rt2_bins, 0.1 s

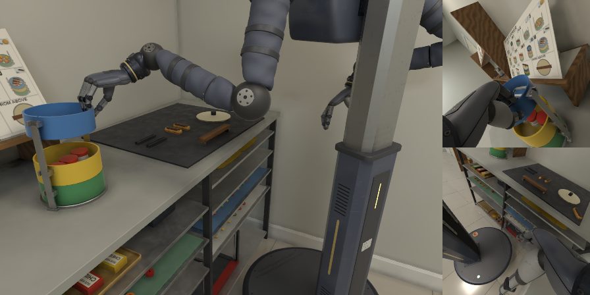R 119 -200 879, -38 7 -92, 63 74 -21, 96, tips 15 -12 123, 21 106 124, 4 106 125, -13 107 122, -28 104 102. L 295 645 1016, 3 42 -91, -5 -91 -42, 0, tips 16 -37 124, 21 -53 126, 4 -50 124, -13 -51 121, -28 -60 109. Base. Camera -576 800 1253, 77 -51 -39, -55 -84 0

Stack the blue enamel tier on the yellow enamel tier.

0 128 128 128 128 128 128 0 128 128 128 128 128 128 128 128 128 128 128 128 128 128 128 128 128 127 126 126 128 255 128 128 128 128 128 128 128 128 128 128 128 128 128 128 128 128 128 128
